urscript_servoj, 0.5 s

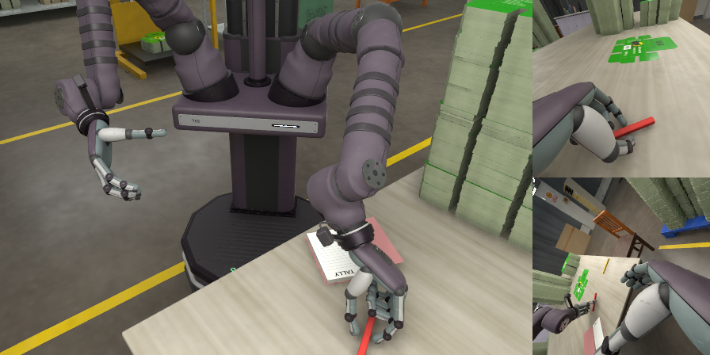R joints 2 26 -15 130 -73 -50 121, 596 -126 193, 13 98 -14, 89 -17 -43, 114, tips 15 -24 137, 21 109 141, 4 109 141, -13 110 136, -28 111 118. L joints 12 59 10 62 95 -44 -56, 806 306 14, 40 -13 -91, -30 -95 0, 8, tips 16 -24 139, 15 -59 140, 6 -35 78, -9 -32 68, -22 -32 61. Torso joints 467. Camera 1272 195 640, -82 -11 -57, -13 99 0
servoj([0.0362, 0.4579, -0.2644, 2.2703, -1.2683, -0.8694, 2.1086]) # right
rq_move(0) # right
set_thumb([0.015, -0.024, 0.137]) # right
set_index([0.021, 0.109, 0.141]) # right
set_middle([0.004, 0.109, 0.141]) # right
set_ring([-0.013, 0.110, 0.136]) # right
set_little([-0.028, 0.111, 0.118]) # right
servoj([0.2116, 1.0335, 0.1730, 1.0763, 1.6613, -0.7728, -0.9839]) # left
rq_move(236) # left
set_thumb([0.016, -0.024, 0.139]) # left
set_index([0.015, -0.059, 0.140]) # left
set_middle([0.006, -0.035, 0.078]) # left
set_ring([-0.009, -0.032, 0.068]) # left
set_little([-0.022, -0.032, 0.061]) # left
set_torso([0.467])

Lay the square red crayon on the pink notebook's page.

servoj([0.0363, 0.4591, -0.2643, 2.2683, -1.2690, -0.8690, 2.1104]) # right
servoj([0.2116, 1.0409, 0.1711, 1.0714, 1.6597, -0.7728, -0.9827]) # left
rq_move(232) # left
set_thumb([0.015, -0.025, 0.140]) # left
set_index([0.015, -0.059, 0.141]) # left
set_middle([0.006, -0.035, 0.080]) # left
set_ring([-0.009, -0.032, 0.070]) # left
set_little([-0.022, -0.032, 0.062]) # left
